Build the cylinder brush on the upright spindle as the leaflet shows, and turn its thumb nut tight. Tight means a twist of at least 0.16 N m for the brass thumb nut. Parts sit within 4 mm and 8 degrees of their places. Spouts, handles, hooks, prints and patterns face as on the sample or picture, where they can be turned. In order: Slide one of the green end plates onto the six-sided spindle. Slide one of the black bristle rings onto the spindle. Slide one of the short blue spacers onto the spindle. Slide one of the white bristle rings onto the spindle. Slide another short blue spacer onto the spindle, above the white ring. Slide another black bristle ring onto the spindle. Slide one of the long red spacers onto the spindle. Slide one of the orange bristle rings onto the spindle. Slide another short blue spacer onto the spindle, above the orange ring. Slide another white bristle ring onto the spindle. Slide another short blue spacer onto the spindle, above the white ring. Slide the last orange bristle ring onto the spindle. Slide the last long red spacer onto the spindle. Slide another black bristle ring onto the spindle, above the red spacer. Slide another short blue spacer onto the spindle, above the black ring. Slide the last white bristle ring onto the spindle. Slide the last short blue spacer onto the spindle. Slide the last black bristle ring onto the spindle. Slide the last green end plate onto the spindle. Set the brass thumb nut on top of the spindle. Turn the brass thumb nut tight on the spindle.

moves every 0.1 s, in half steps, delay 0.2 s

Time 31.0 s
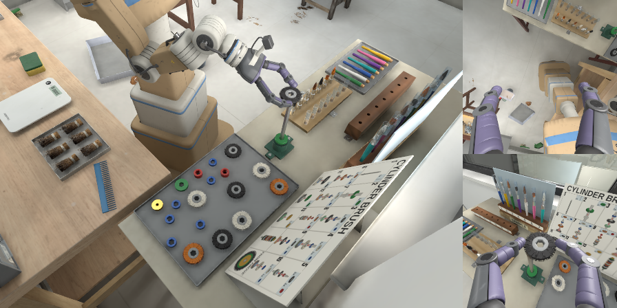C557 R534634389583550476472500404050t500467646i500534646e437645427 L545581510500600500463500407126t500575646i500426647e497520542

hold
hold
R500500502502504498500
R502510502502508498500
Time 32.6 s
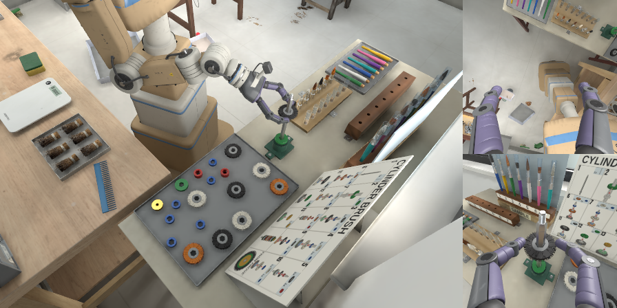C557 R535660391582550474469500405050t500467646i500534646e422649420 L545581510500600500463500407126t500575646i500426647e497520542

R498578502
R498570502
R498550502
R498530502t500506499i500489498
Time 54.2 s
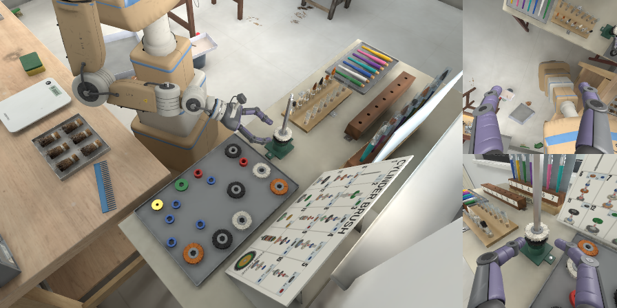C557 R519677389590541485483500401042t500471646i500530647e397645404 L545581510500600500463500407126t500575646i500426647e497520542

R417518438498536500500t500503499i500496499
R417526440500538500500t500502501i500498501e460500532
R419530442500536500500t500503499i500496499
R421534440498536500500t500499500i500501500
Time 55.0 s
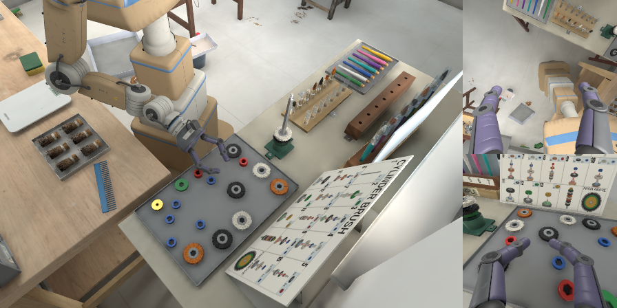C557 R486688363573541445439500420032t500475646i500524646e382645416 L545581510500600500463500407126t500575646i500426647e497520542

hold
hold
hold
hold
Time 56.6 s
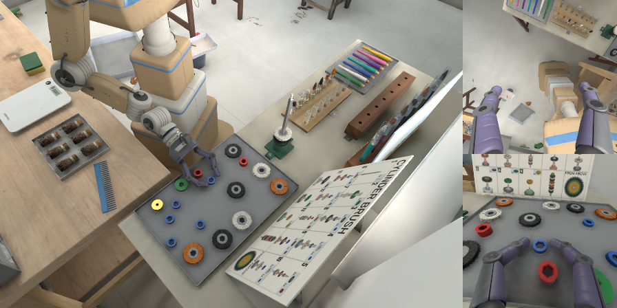C557 R481697360568541439434500425032t500475646i500524647e384646419 L545581510500600500463500407126t500575646i500426647e497520542

Rt500506500i500494500
hold
hold
Rt500507500i500494500
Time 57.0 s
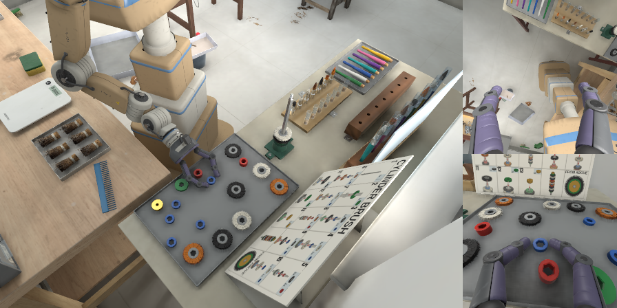C557 R482697360569540439434500425026t500478647i500520647e384646419 L545581510500600500463500407126t500575646i500426647e497520542

Rt500503499i500498499
Rt500506497i500493497
R498500500t500509496i500488495
Rt500511496i500486495
Rt500510497i500487496
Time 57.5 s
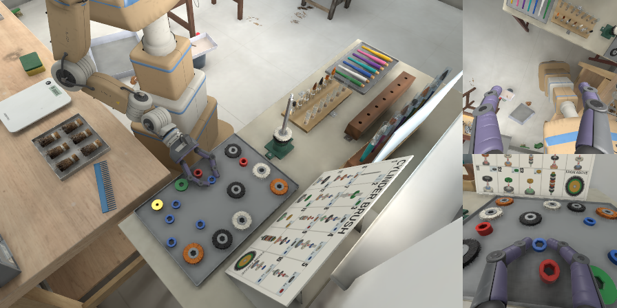C557 R482697360569540439434500425022t500480646i500518646e384647419 L545581510500600500463500407126t500575646i500426647e497520541

Ri500488496
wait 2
R496492500
R496482500
R500462502t500508497i500490496
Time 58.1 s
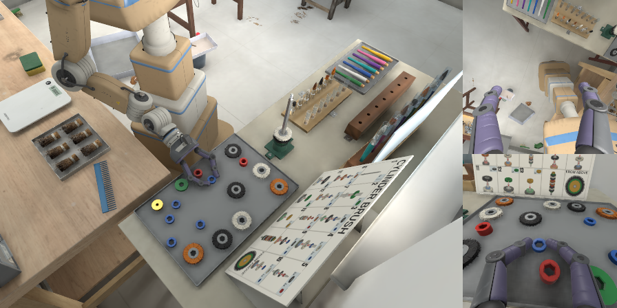C557 R481697360568541439434500425020t500480646i500517646e384646419 L545581510500600500463500407126t500575646i500426647e497520542

R508446504t500505498i500494498e489494487
R532430509500494500500t500504499i500495499
R555424517500486500500i500494498
R573420519500482500500
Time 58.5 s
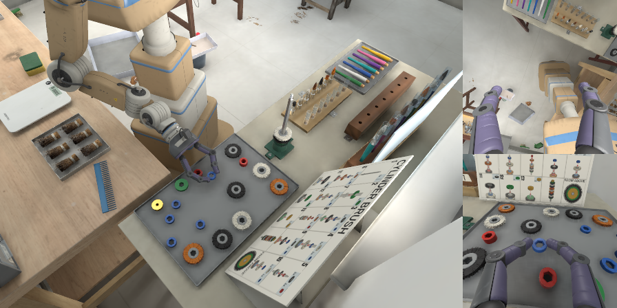C557 R484687360569541441435500424021t500480646i500518647e382645417 L545581510500600500463500407126t500575646i500426647e497520541

R579422522500480498500
R583418524500478498500
R579420526500478500500t500505498
R575418527498478500500
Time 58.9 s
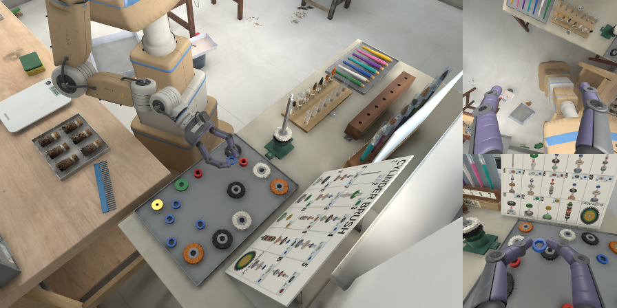C557 R501671365577541451446500416022t500480646i500518646e390646410 L545581510500600500463500407126t500575646i500426647e497520541

R573414529500478500500t500506498i500492498e554488448
R565410533500476500500t500505499i500493498
R558406535500476500500
R548406540500476498500t500506498i500492497
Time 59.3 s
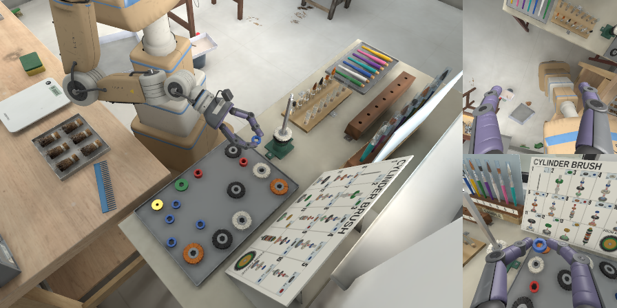C557 R516654371583541463460500409021t500480646i500518647e401644400 L545581510500600500463500407126t500575646i500426647e497520542

R544404546500474498500i500490497
R543426556500474500500t500507497i500489496
R549450562502476502500t500508497i500488496
R549476562502478500500t500507498i500489497e560486493
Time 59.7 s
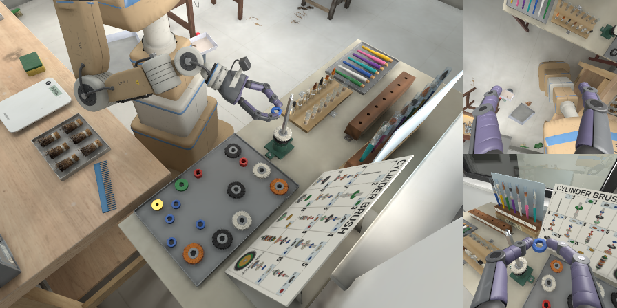C557 R526636380589540477475499403021t500481646i500518646e414639392 L545581510500600500463500407126t500575646i500426647e497520542

R542494554500484500500t500508498i500488496e542492502
R523502533500490500500t500509497i500487495e522498507
R507498514t500508497i500489496e510500504
Rt500505499i500493498
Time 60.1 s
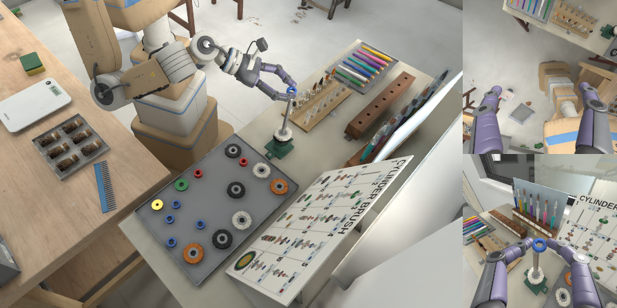C557 R535634390590541487486500401021t500481646i500518646e423637392 L545581510500600500463500407126t500575646i500426647e497520542

Rt500504499i500494499
Ri500494498
hold
hold
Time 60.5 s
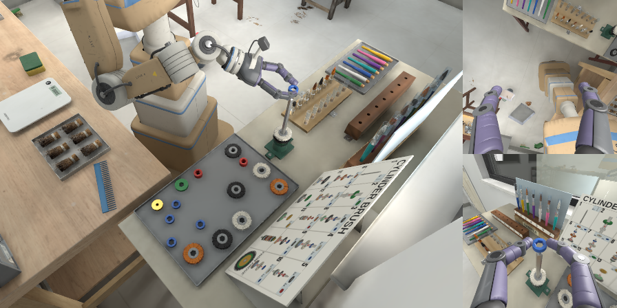C557 R535634390591541488487500401022t500480646i500518647e423638392 L545581510500600500463500407126t500575646i500426647e497520542

R496498502
hold
hold
hold
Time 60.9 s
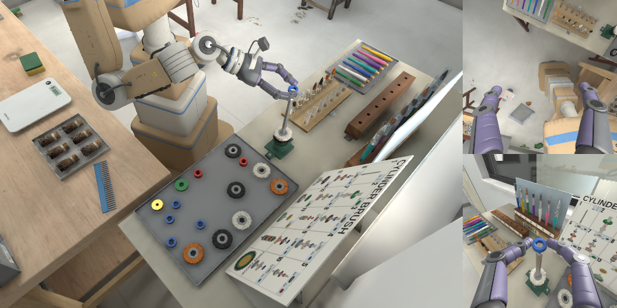C557 R535635390591541488487500401021t500480646i500518647e422638392 L545581510500600500463500407126t500575646i500426647e497520542

R500506502500498500500
R500516500
R498522500500498500500
R498524502
R498522504
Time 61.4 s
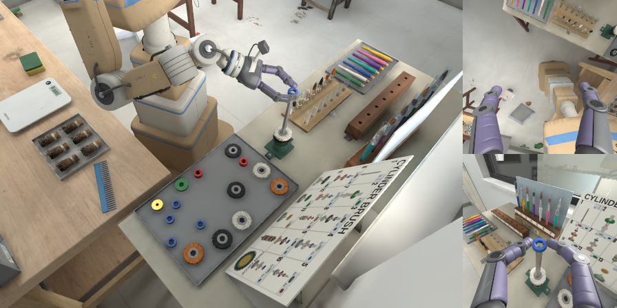C557 R535638390591541489488500401021t500480646i500518647e421638393 L545581510500600500463500407126t500575646i500426647e497520542

R498526504
R498534502
R498546502
R498562502
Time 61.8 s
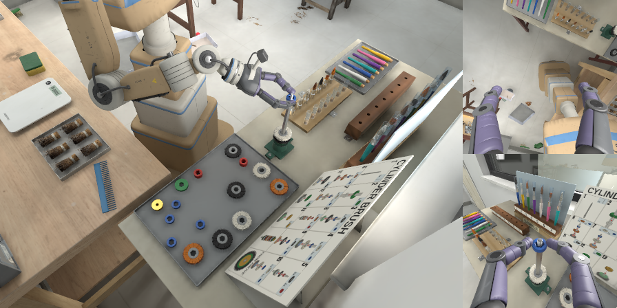C557 R535644390591541489488500401021t500480646i500518647e418640395 L545581510500600500463500407126t500575646i500426647e497520542

R500574502
R500582502
R498586504e491510520
R498580502
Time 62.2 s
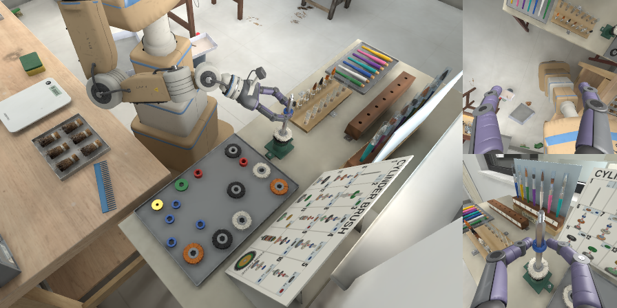C557 R535659390591541490489500401021t500480646i500518647e415643400 L545581510500600500463500407126t500575646i500426647e497520542

R498572502
R498552502
R498532502t500503499i500495499
R498512502t500501500i500498500
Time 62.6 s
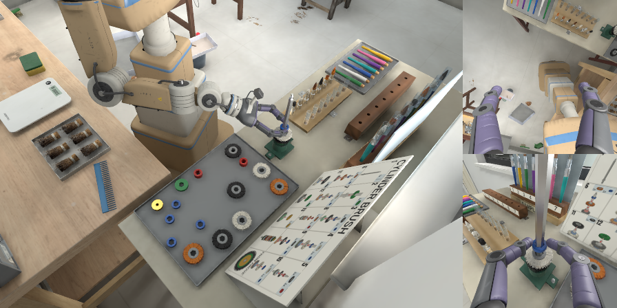C557 R535675390591541490489500401021t500480646i500518646e414645403 L545581510500600500463500407126t500575646i500426647e497520542

Rt500499500i500501500
R498498502t500497500i500503500
Rt500495500i500505500
Ri500505500
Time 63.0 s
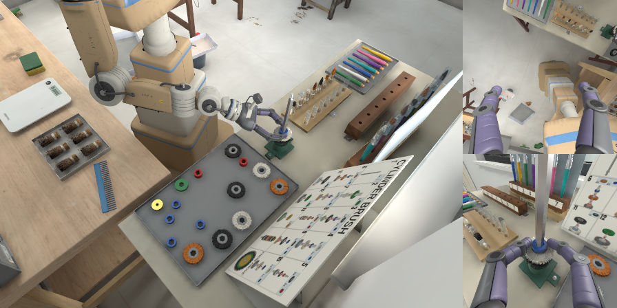C557 R535677390591541490489500401025t500478647i500520647e414645404 L545581510500600500463500407126t500575646i500426647e497520542

hold
hold
Rt500500499
hold
hold
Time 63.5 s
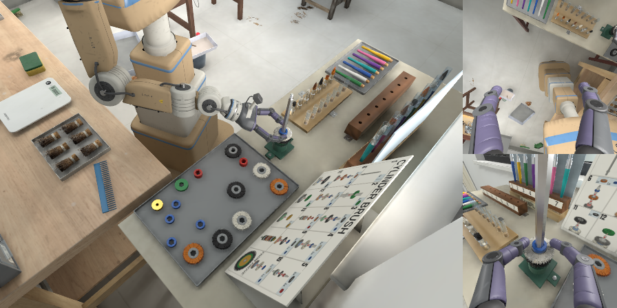C557 R535677390591541490488500401033t500475646i500525647e414645404 L545581510500600500463500407126t500575646i500426647e497520542

hold
R480492505t500494500i500506499
R458488506t500487500i500513499
R436486507500504500500i500512500
R424488504500510498500t500493500
R422500500500520498500
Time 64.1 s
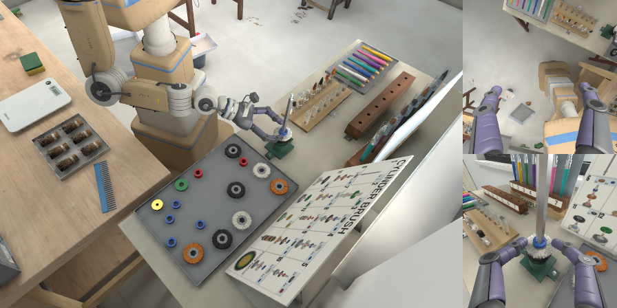C557 R529676391591541489488500401049t500466646i500532646e407646404 L545581510500600500463500407126t500575646i500426647e497520542

R424512495500530500500e442512547
R432526493500536500500e457514562
R438536491500536500500
R438548489498536500500
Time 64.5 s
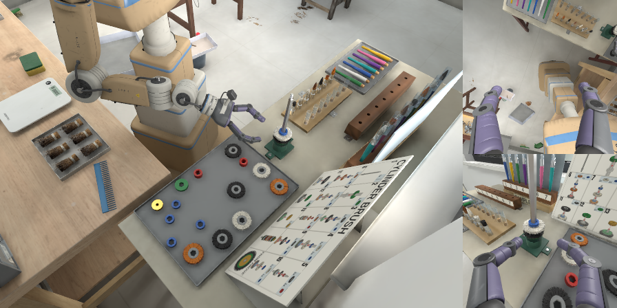C557 R514677390588541475473500404058t500462646i500537647e394648412 L545581510500600500463500407126t500575646i500426647e497520541

R438552491498536500500
R450544494498528500500
R464532496500520500500
R480518497500512500500
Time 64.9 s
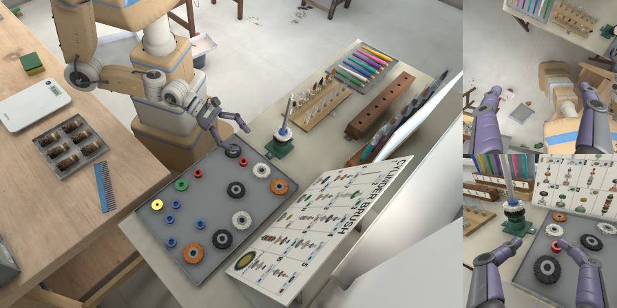C557 R501687387579541455450500413059t500462646i500537647e390649426 L545581510500600500463500407126t500575646i500426647e497520541

hold
hold
hold
hold
